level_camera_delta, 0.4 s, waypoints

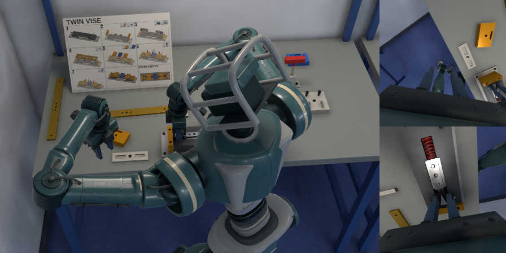R -48 1350 1144, -1 100 -1, 7 -1 -100, 19. L -284 1234 976, 0 100 1, 63 -1 78, 39. Base. Camera 1409, 0 75 66, 100 1 0

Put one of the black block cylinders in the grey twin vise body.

R501490502501499498515 L500500500499501500500 B500500500
